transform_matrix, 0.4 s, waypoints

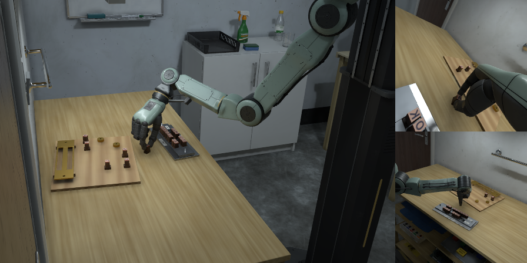R 573 -293 35, 11 8 -99, 80 59 13, 4, tips 20 39 149, 22 72 150, 8 52 90, -13 48 79. Base. Camera 795 1110 774, -26 -86 -43, -96 26 4
matrix: -0.592 0.798 0.112 0.573 0.806 0.587 0.075 -0.293 -0.005 0.135 -0.991 0.035; gripper: 0.004; thumb: 0.020 0.039 0.149; index: 0.022 0.072 0.150; middle: 0.008 0.052 0.090; ring: -0.013 0.048 0.079
base: 0.000 0.000 0.000

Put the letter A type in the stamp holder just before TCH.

gripper: 0.000; thumb: 0.020 0.045 0.147; index: 0.022 0.065 0.148; middle: 0.008 0.052 0.087; ring: -0.013 0.049 0.077
